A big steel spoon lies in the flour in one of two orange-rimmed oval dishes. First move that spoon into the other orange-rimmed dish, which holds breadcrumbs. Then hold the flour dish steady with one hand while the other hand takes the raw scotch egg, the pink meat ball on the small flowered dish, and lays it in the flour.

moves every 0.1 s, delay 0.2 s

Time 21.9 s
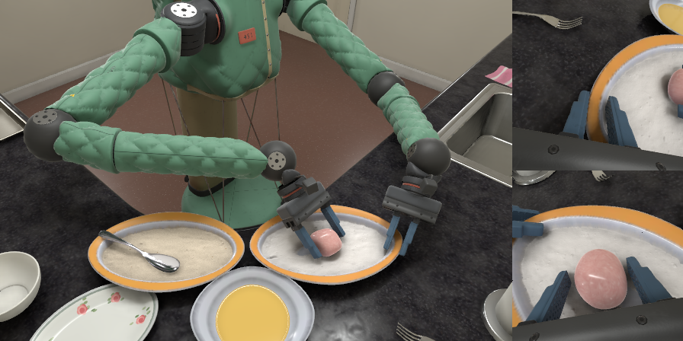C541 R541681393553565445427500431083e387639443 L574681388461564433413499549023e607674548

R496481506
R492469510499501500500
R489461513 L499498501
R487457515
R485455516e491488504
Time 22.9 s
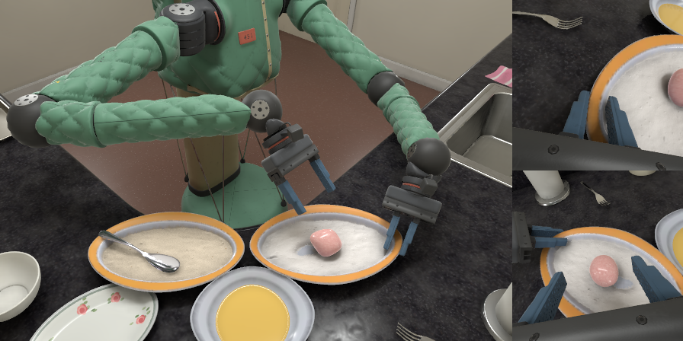C541 R532654402552564444427500432084e379631448 L574681388461564433413499549023e607674548

R497491504
hold
R501498502
hold
hold
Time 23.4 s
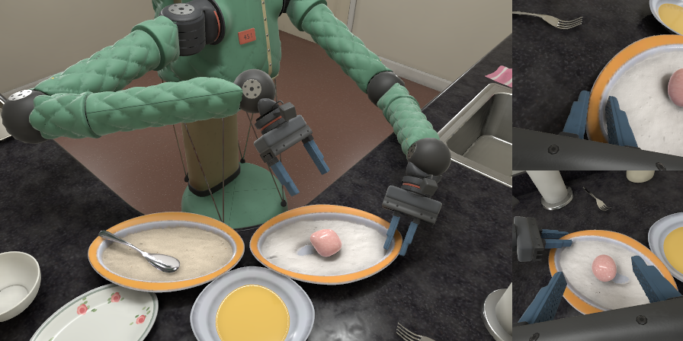C541 R529646405552564444427500432084e377630449 L574681388461564433413499549023e607674548

hold
L500498502499500499522
hold
L500498501500499500500
hold
L500492503
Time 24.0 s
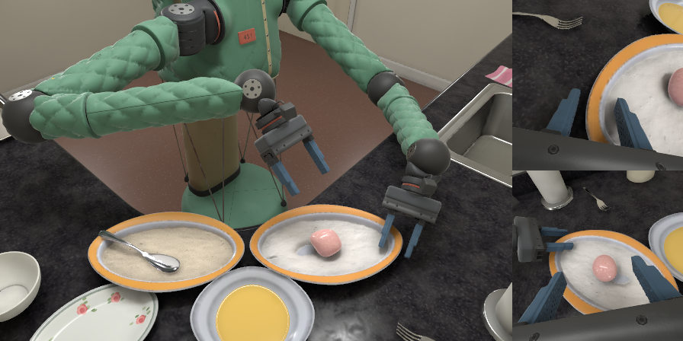C541 R529646405552564444427500432084e377630449 L574681388462564433413499550045e608674548

L502481505500500499500
L505467509
L507456515500500499500
L510452520
L511451522
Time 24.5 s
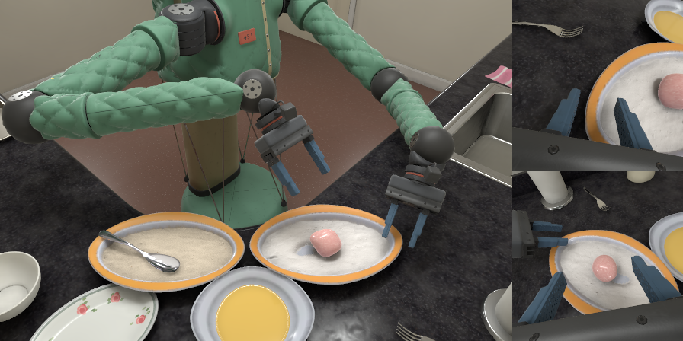C541 R529646405552564444427500432084e377630449 L575673390462564433413500549045e610671548

L510456520500500500500
L509463517
L506472513
L502487507e496498497
hold
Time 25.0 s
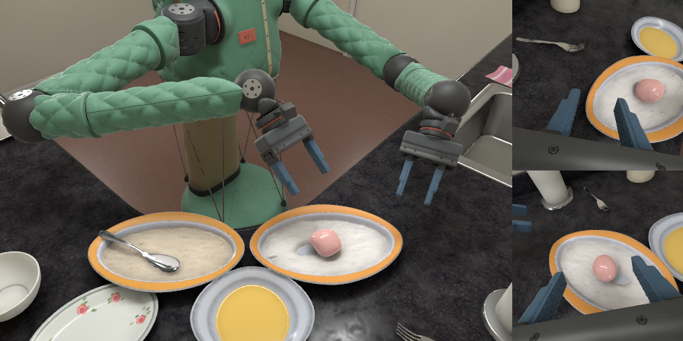C541 R529646405552564444427500432084e377630449 L581651399463564433413500549045e619662553

hold
hold
hold
hold
L500498502
L500498502
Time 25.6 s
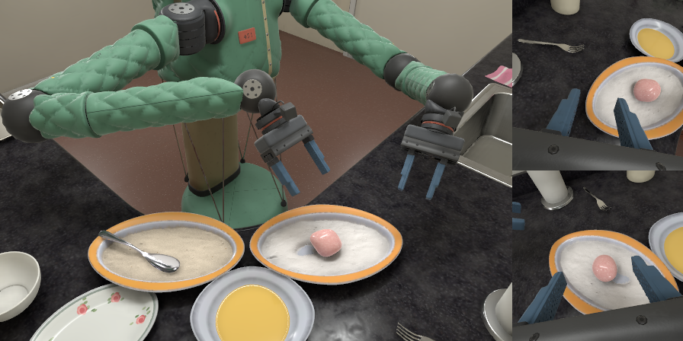C541 R529646405552564444427500432084e377629449 L581650400463564433413500549045e619661553

hold
hold
hold
hold
hold
hold
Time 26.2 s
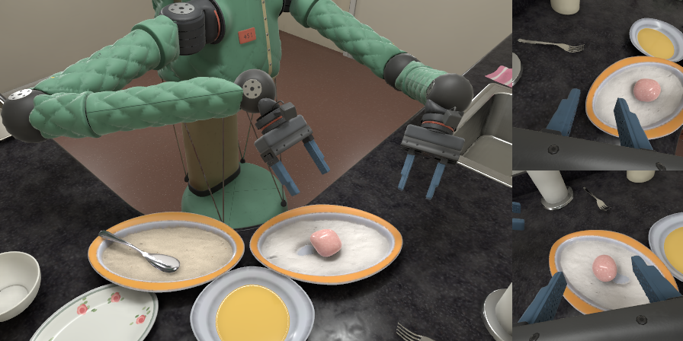C541 R529646405552564444427500432084e377629449 L581650400463564433413500549045e619661553

hold
hold
hold
hold
hold
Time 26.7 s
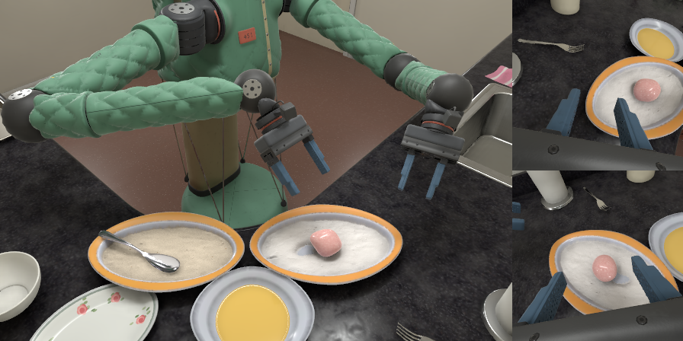C541 R529646405552564444427500432084e377629449 L581650400463564433413500549045e619661553

done
